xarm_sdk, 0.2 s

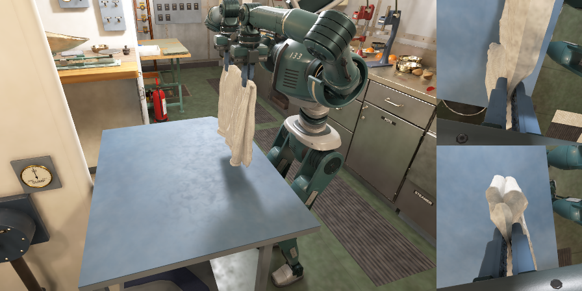R 317 -96 1201, 0 0 -100, -100 0 0, 7. L 317 96 1200, 1 0 -100, -100 1 -1, 7. Base. Camera 657 912 1490, -24 -82 -52, -96 28 0
right.set_servo_cartesian([316.7, -96.4, 1201.3, 179.9, 0.0, -90.0])
right.set_gripper_position(57)
left.set_servo_cartesian([316.9, 96.3, 1200.5, -179.4, -0.1, -90.4])
left.set_gripper_position(57)
base.move(0.0, 0.0, 0.0)

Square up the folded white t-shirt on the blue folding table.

right.set_servo_cartesian([316.6, -96.4, 1201.5, 179.9, 0.0, -89.8])
right.set_gripper_position(37)
left.set_servo_cartesian([316.8, 96.4, 1200.7, -179.5, -0.1, -90.2])
left.set_gripper_position(36)
base.move(0.0, -0.1, 0.0)
